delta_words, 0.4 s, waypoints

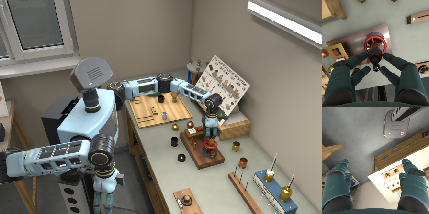R -160 751 522, 0 100 0, 20 0 98, 112, tips 19 -66 131, 19 66 131, -19 66 131, -19 -66 131. L 264 996 1095, 0 100 0, 5 0 -100, 31, tips 18 23 130, 19 -24 131, -19 -19 130, -19 19 129. Base. Camera 1175, 0 59 80, 100 0 0

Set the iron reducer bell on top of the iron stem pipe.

R right 0 L right 11 up 1 near 16 ccw 61 close 1t500500501i500501500m500500500r500500500 B500500500
